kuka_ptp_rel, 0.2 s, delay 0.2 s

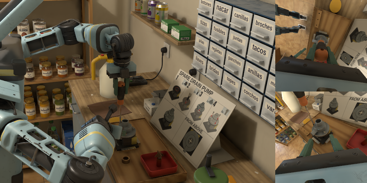R joints 72 54 -86 129 -148 38 44, 419 -78 151, 54 65 -53, 77 -64 1, 56. L joints 110 14 -93 80 -77 93 -21, 473 39 266, -1 1 -100, 100 5 -1, 32. Torso joints 519. Base. Camera 79 -1225 877, 32 85 -42, 94 -33 3

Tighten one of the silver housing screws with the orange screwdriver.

R: PTP_REL {A1 0.25, A2 0.09, A3 0.12, A4 0.17, A5 0.10, A6 0.11, A7 -0.04}
L: PTP_REL {A1 0.03, A2 -0.45, A3 0.43, A4 -0.70, A5 -0.24, A6 0.52, A7 -24.86}
L: GRIP(0.0)
SET_torso({t1 -1.0})
